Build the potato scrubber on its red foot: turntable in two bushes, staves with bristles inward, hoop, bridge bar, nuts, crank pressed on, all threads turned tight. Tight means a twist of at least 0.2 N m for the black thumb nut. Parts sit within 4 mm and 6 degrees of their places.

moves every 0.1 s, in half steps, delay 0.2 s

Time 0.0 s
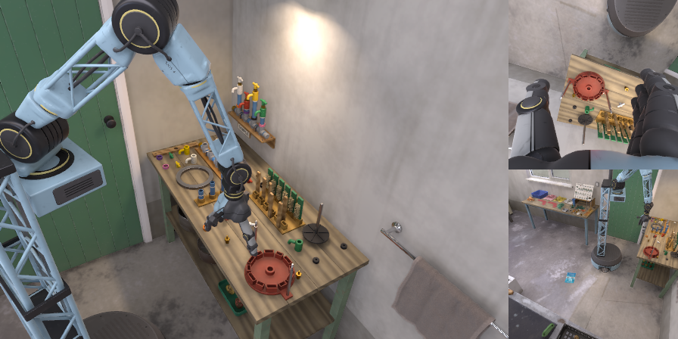C537 R490730462500600500426500567152t500408676i530590678m500590678r470590678e444555449

hold
B504500496
B515500487
B531499474
R504502502 B546498462
B557498453
R502500499 B562497450
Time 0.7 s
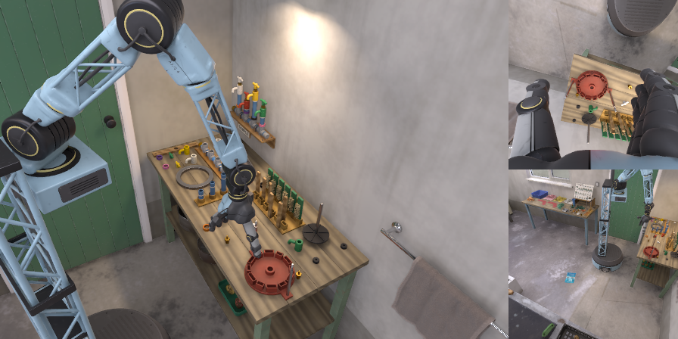C537 R495730461500600500429500570152t500408676i530590678m500590678r470590678e447555450

B563497448
R501500497 B560497450
B552498458
B540499467
R496498500 B524499480
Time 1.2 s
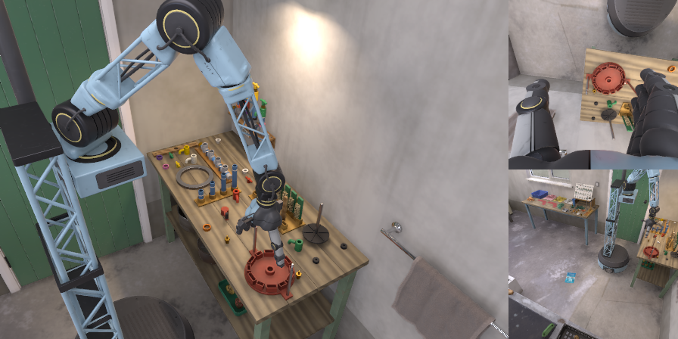C537 R516730455499600500442500582152t500408676i530590678m500590678r470590678e466555452

hold
R497498502
hold
hold
hold
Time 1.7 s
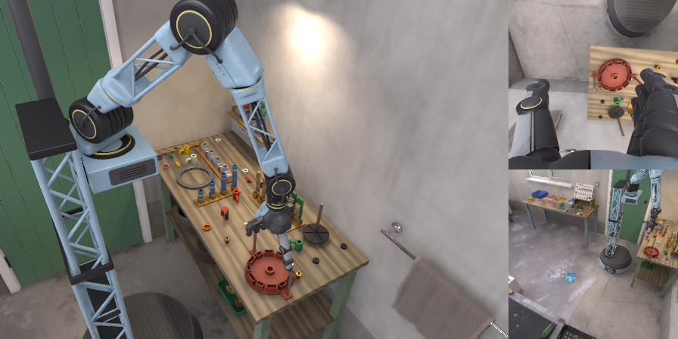C537 R521730453499600500446500584152t500408676i530590678m500590678r470590678e473555452

hold
hold
B500500501
B500500506
B500500514
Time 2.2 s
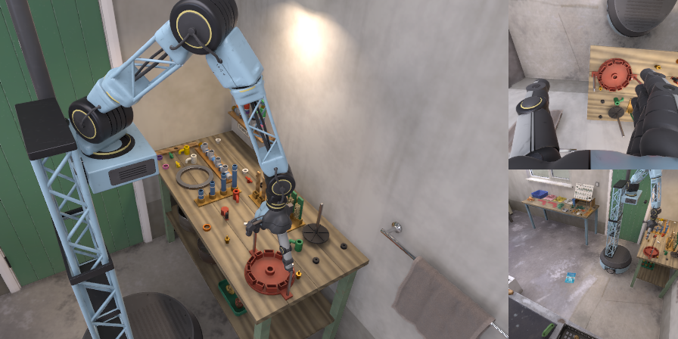C537 R521730453500600500446500584152t500408676i530590678m500590678r470590678e473555452

B500500524
R499500503 B500500533
R500500504 B500500542
B500500549
B500500556
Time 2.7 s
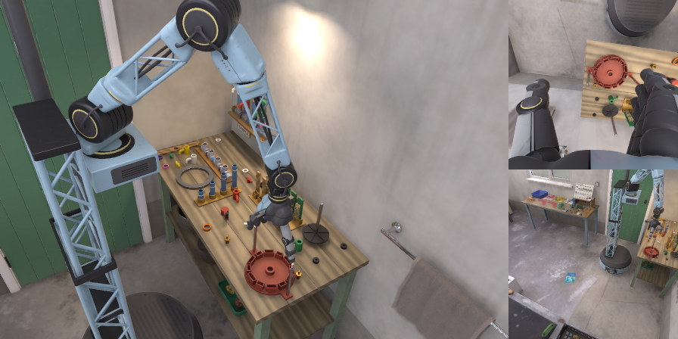C537 R523730463500600500440500580152t500408676i530590678m500590678r470590678e475555458

B500500562
B500500569
R499500503 B500500574
B500500578
B500500581
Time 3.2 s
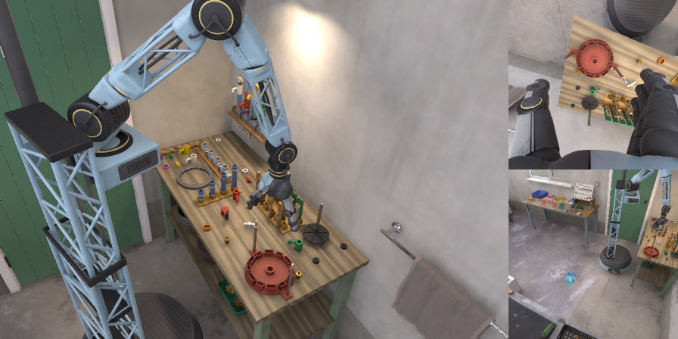C537 R525730495499600500425500566152t500408676i530590678m500590678r470590678e479555478

B501500583
B501500584
B500500584
B500500584
B500500582
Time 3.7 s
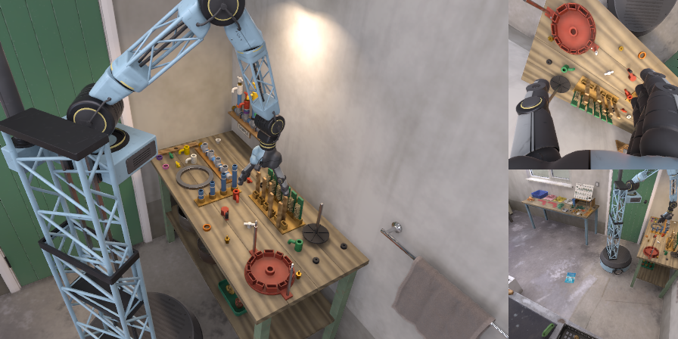C537 R516730537500600500409500542152t500408676i530590678m500590678r470590678e477555507

B500500579
B500500575
B500500571
B500500565
B500500559
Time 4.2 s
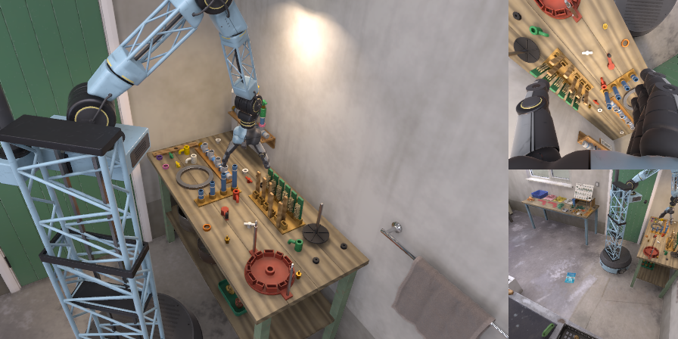C537 R497730572500600499401500516152t500408676i530590678m500590678r470590678e467555534

B501500552
R502500499 B501500545
B500500536
B500500527
R501498497 B500500518
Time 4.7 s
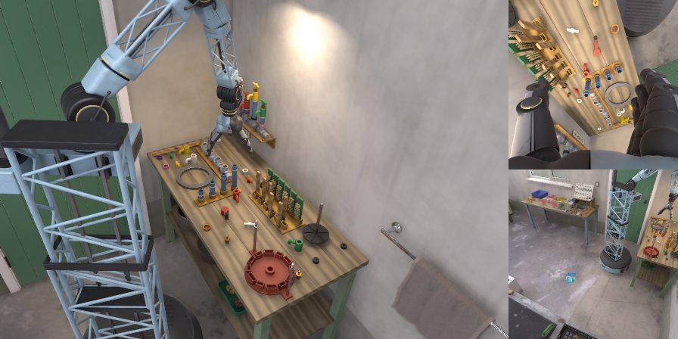C537 R479730594500600499400500497152t500408676i530590678m500590678r470590678e456555551

B500500509
R502500499
hold
hold
hold
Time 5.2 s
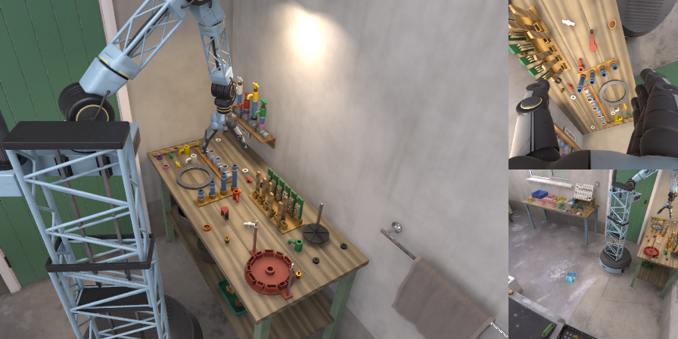C537 R474730598500600499400500492152t500408676i530590678m500590678r470590678e452555555

hold
B506500500
B519500501
B535500501
B548500502
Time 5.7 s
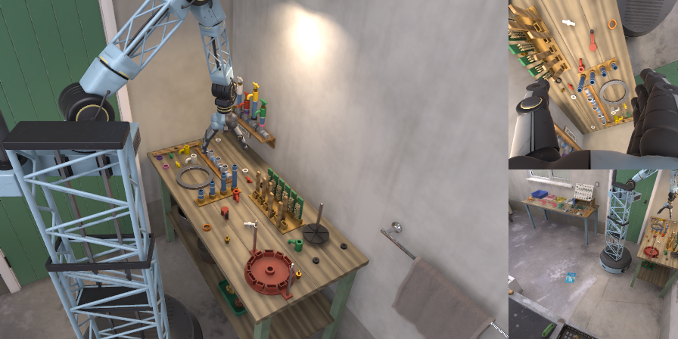C537 R474730598500600500400500493152t500408676i530590678m500590678r470590678e452555556

B556500503
B556500503
B549500502
B535500501
B518500501
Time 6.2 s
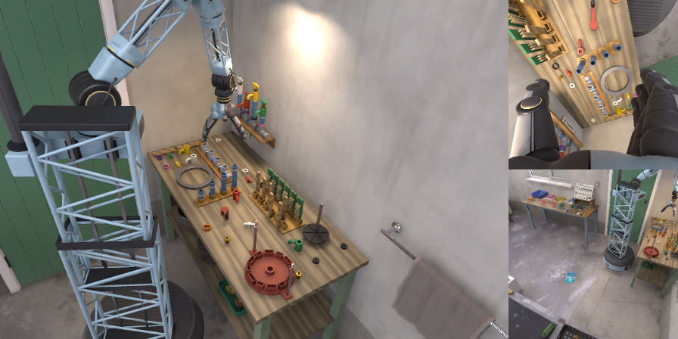C537 R472730624500600499400500492152t500408676i530590678m500590678r470590678e450555579

hold
hold
hold
hold
hold
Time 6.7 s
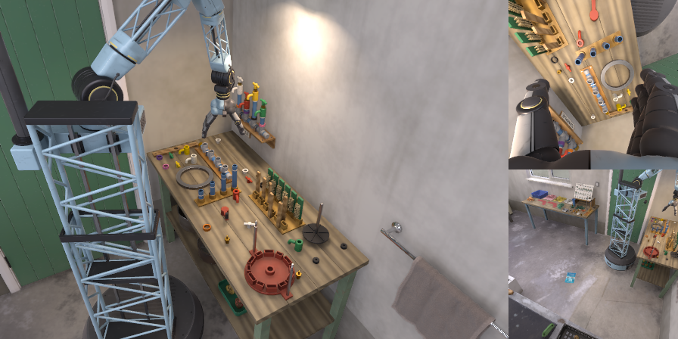C537 R471730630500600500400500492152t500408676i530590678m500590678r470590678e449555588

hold
hold
hold
hold
B500500495
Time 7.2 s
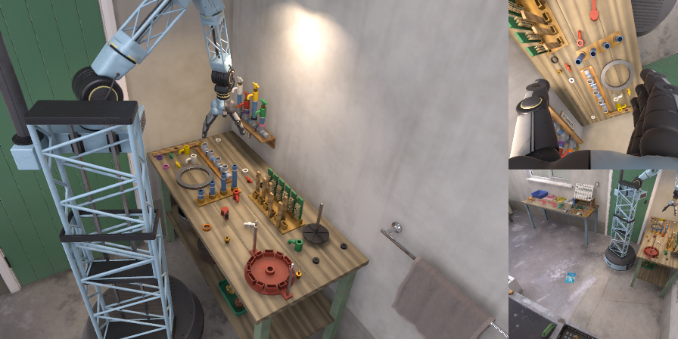C537 R471730631500600500400500492152t500408676i530590678m500590678r470590678e449555588

B500500483
B500500467
R503500498 B500500453
B500500442
R502500496 B500500433
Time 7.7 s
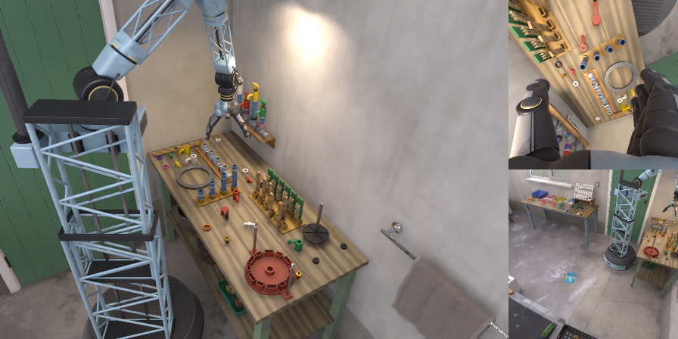C537 R477730625500600499400500498152t500408676i530590678m500590678r470590678e452555585

B500500427
B500500425
B500500427
B500500431
B500500439
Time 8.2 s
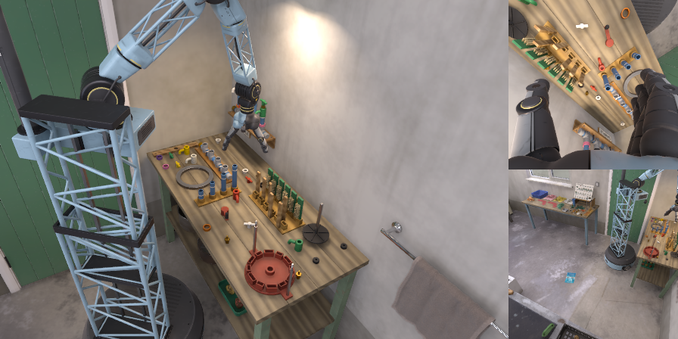C537 R500730597500600499402500522152t500408676i530590678m500590678r470590678e465555565

B500500449
B500500462
B500500477
R498500504
hold
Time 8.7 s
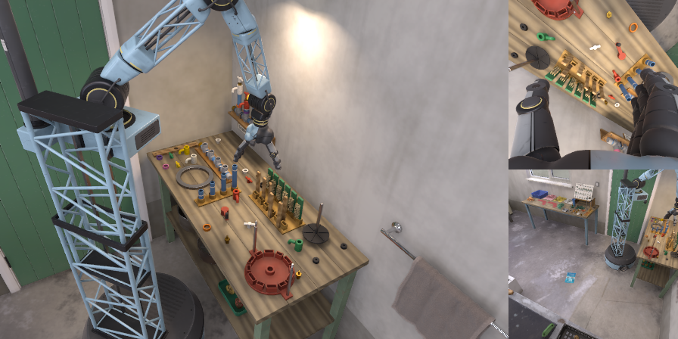C537 R512730573500600500408500539152t500408676i530590678m500590678r470590678e473555546

R498500504
hold
R500498500
hold
hold
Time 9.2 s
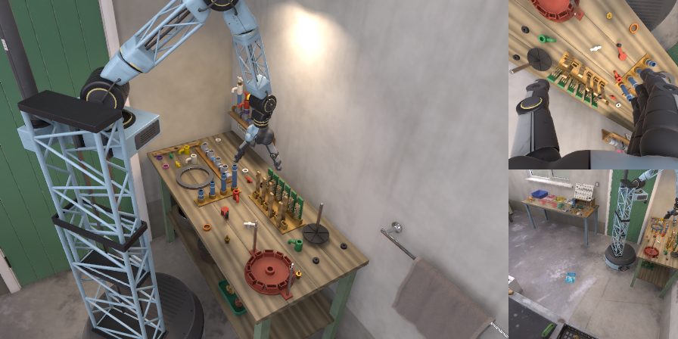C537 R512730572500600500408500540152t500408676i530590678m500590678r470590678e473555545

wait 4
R500498500e492502495
Re487506492
Re483508489
Re483508489
Re483510489
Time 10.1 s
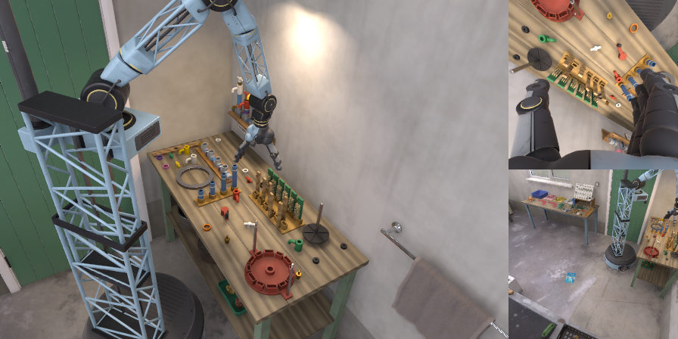C537 R512730572500600500408500539152t500408676i530590678m500590678r470590678e472556544

Re480512487
R500498500e477514486
Re474516486
Re473516484
Re473518484
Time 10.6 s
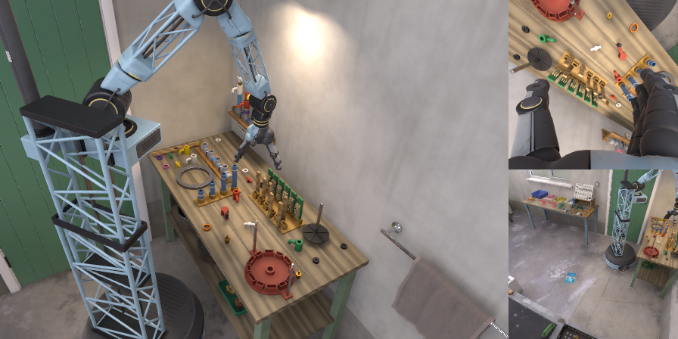C537 R512730572500600500408500539152t500408676i530590678m500590678r470590678e467559541

Re471518485
Re472520487
Re471520488
Re471522488
Re471522488
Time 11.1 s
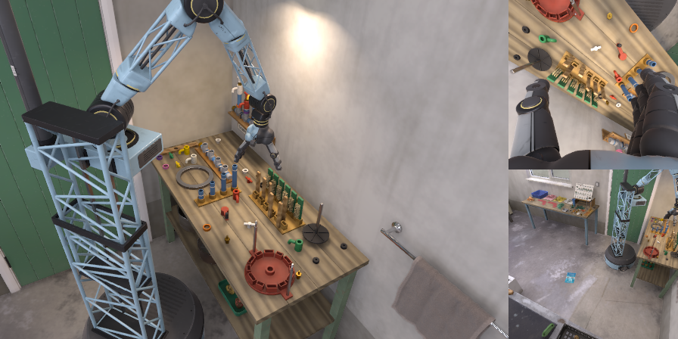C537 R512730572500600500408500540152t500408676i530590678m500590678r470590678e460563538

Re471522488
Re472522490
Re472524490
Re470524491
R500500500e471524492
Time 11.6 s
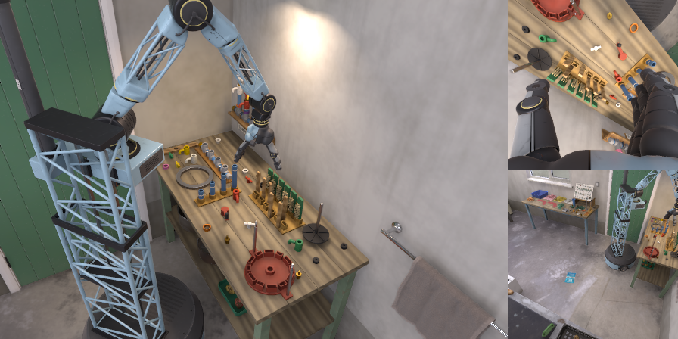C537 R512730572500600500408500539152t500408676i530590678m500590678r470590678e453568535

Re477522494
R500502500e482516495
Re489514498
hold
Re493508500
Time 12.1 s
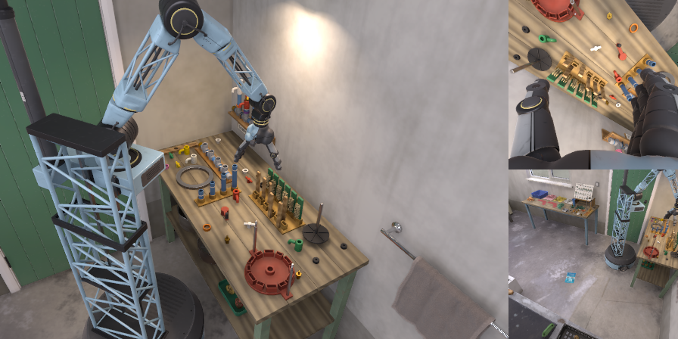C537 R512730572500600500408500539152t500408676i530590678m500590678r470590678e446574533

hold
hold
hold
hold
hold
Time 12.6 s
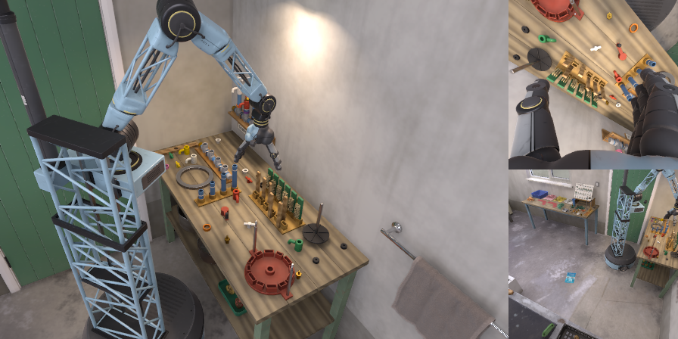C537 R512730572500600500408500540152t500408676i530590678m500590678r470590678e445575533

R498508501e500508500
R500518500e500520500
R500532500e500534500
R500544500e502542499
R498554501e507550500
R500554500e506550501
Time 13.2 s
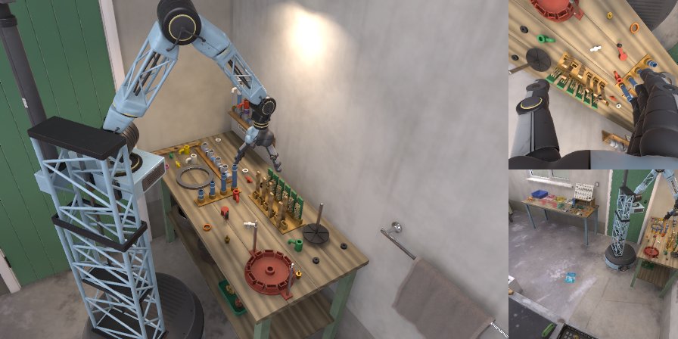C537 R512733572500600500408500540152t500408676i530590678m500590678r470590678e445579533

R500552500e503548501
R500546500e500546500
R500546500e500544500
R500544500e500544500
R500542500e498544501
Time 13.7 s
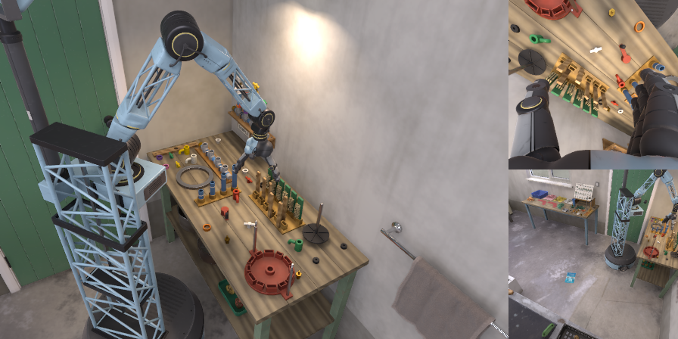C537 R512747572499600500408500539152t500408676i530590678m500590678r470590678e446591533

R500544500e500544500
R500544500e500544500
R500544500e500544500
R500540500e497542499
R500540500e497542499
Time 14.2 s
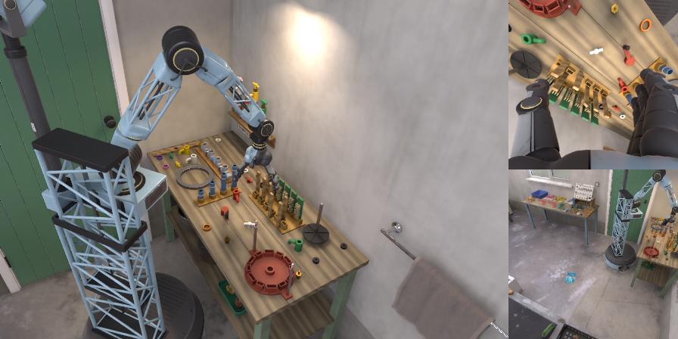C537 R512758572500600500408500540152t500408676i530590678m500590678r470590678e446602533

R500542500e500544500
R500540500e497542499
R498528501e492536498
R498514501e492520498
hold
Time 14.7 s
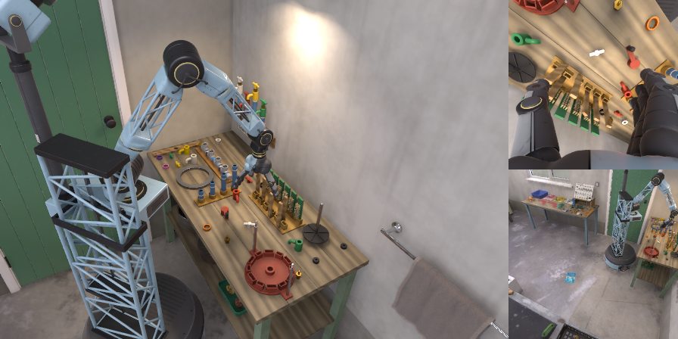C537 R512768572500600500408500540152t500408676i530590678m500590678r470590678e446613533

hold
hold
hold
hold
Ri500501499r500501499
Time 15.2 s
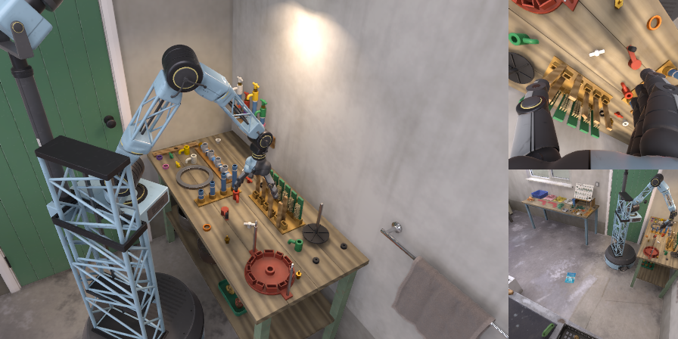C537 R512770573500600500408500540152t500408676i530590678m500590678r470590678e445615533

Ri500509496r500509496
Ri500517491r500517491
Ri500527485r500527485
Ri500520488r500520488
Ri500516489r500516489
Ri500510492r500510492
hold
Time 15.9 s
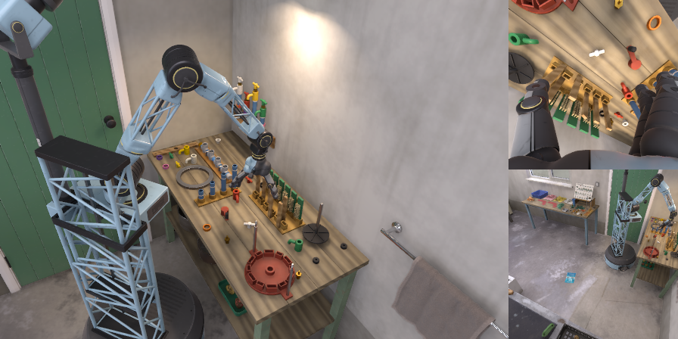C537 R512770573500600500408500540152t500407676i530615665m500590678r470615665e445615533

hold
R490500518500512500500t500503500m500498500
R477500541499526503500t500506500m500494500
R461498573499544503500t500509500m500491500
R453498593499556503500t500510500m500490500
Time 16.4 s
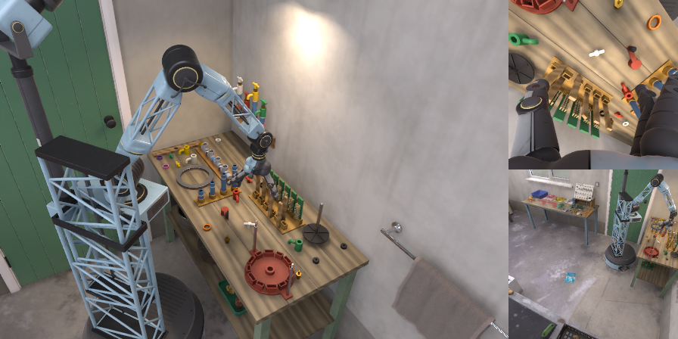C537 R512770573500600500409500542152t500408676i530623658m500590678r470623658e445615534

R448498603499564503500t500510499m500490499
R445498607500564504500t500509499m500490499
R444498605502566506500t500507500m500489500
R444498605503566505500t500506500m500489500
R444498605502566503500t500506500m500489500
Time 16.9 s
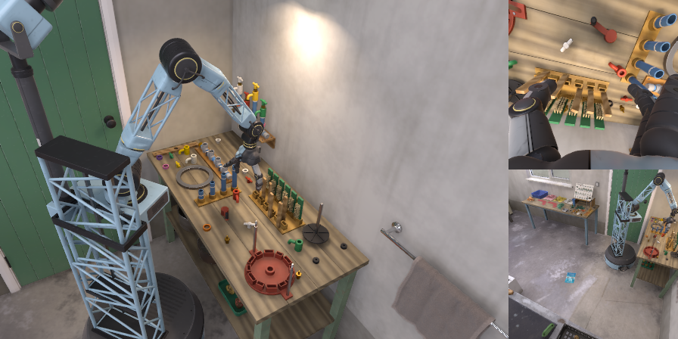C537 R500770596497600500439498579128t500422676i530623658m500574678r470623658e441614548

R444498605502564503500t500507500m500489500
R444500605504564502500t500508500m500489500
R444504605505566504500t500508500m500489500
R444506605505566504500t500509500m500488500
R444508605504566502500t500509500m500488500
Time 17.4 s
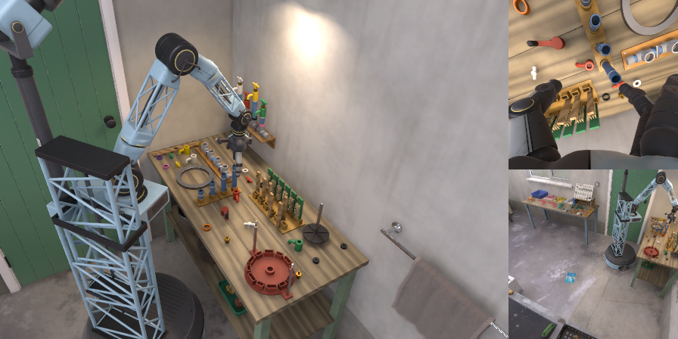C537 R486769622495600504491496600103t500431676i530623658m500557678r470623658e435615564

R445508602506564501500t500509500m500488500
R445510600506562501500t500509500m500488500
R449510598506562501500t500509500m500489500
R448514596504560500500t500509500m500495500
R447516594504558500500t500510500m500496500
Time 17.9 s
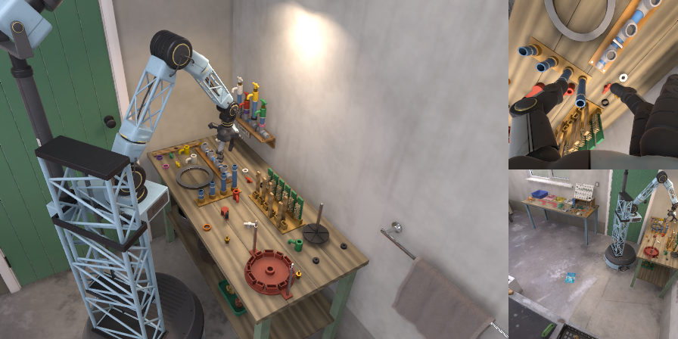C537 R473771648498600509547493588073t500443676i530623658m500540678r470623658e427617580

R450516592504556500500t500511500
R453516590504556500500t500512500
R452518588504556500500t500508500
R451518586503554498500t500506498i500499500m500489497r500499500
R451522586503554498500t500502499i500501499m500499500r500501499
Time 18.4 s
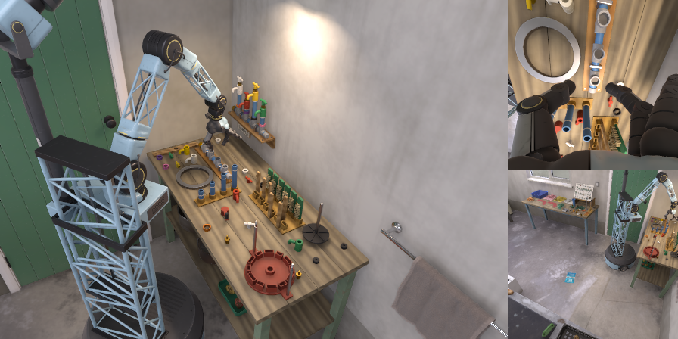C537 R461775672503599512584491553053t500457676i530623658m500533678r470623658e415622597

R452524588503554498500t500504500i500502498m500502501r500502498
R450526592503556498500i500505496r500505496
R450526596502560496500
R447528599502562496500i500503497m500501500r500503497
R445530602504562495500i500501499r500501499
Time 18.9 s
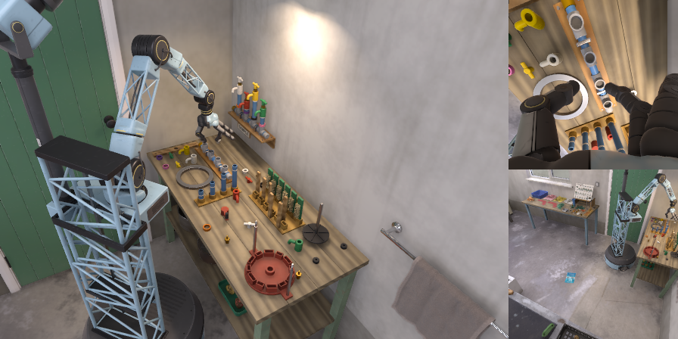C537 R449781694510599511599489508045t500464676i530622659m500532678r470622659e398631616

R445530602504562495500
R446532604501564494500
R459536603501560494500
R478542598502552496500
R506546587501540497500
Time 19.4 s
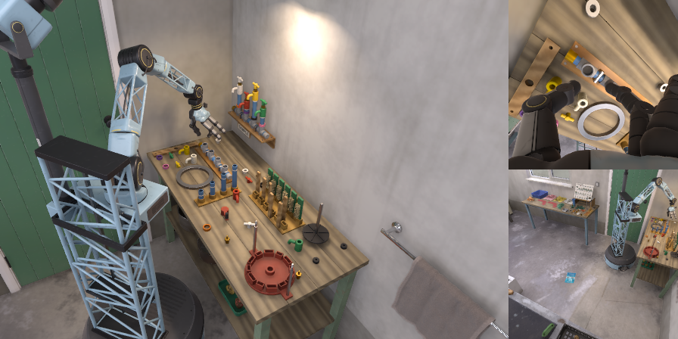C537 R436788720518598504588486455044t500465676i530625657m500533678r470625657e376652635

R529548574502526499500
R550548558502514499500
R560546545
R566544539
R564544537503500501500
